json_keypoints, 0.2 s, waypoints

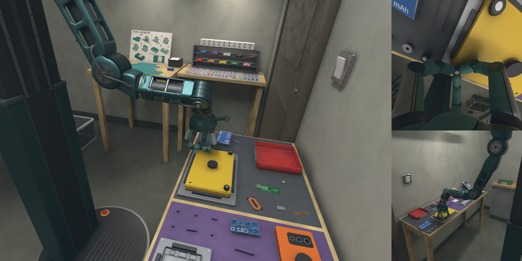R 470 108 870, 1 0 -100, -1 -100 0, 11, tips 0 -14 135, 12 7 136, -11 6 136. Base. Camera 585 -542 1305, -18 86 -48, 97 24 6
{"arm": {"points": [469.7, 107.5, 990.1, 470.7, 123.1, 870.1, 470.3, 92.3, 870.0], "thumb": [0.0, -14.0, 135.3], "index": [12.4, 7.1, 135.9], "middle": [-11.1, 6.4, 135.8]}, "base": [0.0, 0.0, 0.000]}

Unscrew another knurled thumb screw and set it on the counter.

{"arm": {"points": [469.7, 107.5, 991.0, 465.7, 116.7, 871.0, 475.2, 99.1, 871.0], "thumb": [0.0, -6.0, 130.2], "index": [0.2, 0.6, 127.4], "middle": [0.2, -0.2, 126.7]}}
